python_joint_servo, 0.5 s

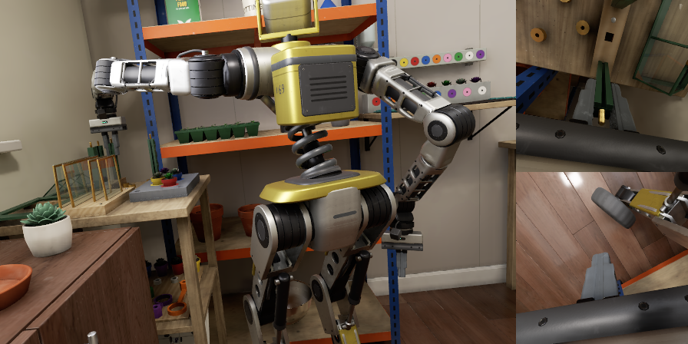R joints -58 10 4 100 -158 48 -150, -24 -270 528, -9 11 -99, 64 77 3, 0. L joints 103 48 -113 46 -75 87 -25, 543 475 952, 0 0 -100, 34 94 0, 17. Torso joints 379. Base. Camera -790 424 1033, 93 -34 -17, -36 -93 -10
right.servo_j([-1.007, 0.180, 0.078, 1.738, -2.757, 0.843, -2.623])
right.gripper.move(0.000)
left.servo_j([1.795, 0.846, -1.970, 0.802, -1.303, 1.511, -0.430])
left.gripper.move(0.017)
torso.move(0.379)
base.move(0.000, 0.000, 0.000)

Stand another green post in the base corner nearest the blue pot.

right.servo_j([-1.007, 0.180, 0.078, 1.738, -2.757, 0.842, -2.623])
left.servo_j([1.891, 0.861, -1.960, 0.830, -1.321, 1.607, -0.416])
left.gripper.move(0.008)
